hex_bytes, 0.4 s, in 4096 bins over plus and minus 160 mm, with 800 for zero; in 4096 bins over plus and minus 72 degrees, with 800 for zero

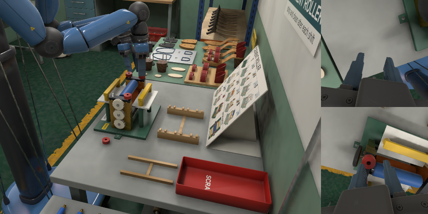R -65 439 952, 2 100 0, 27 -1 -96, 33. L -112 513 1144, 21 96 -20, -69 0 -72, 39. Base. Camera 1467, 2 54 84, 100 -3 0

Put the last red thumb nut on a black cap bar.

5ADBED79C79D8AF7FEA67A35AB66A48407EC6F995D800800800
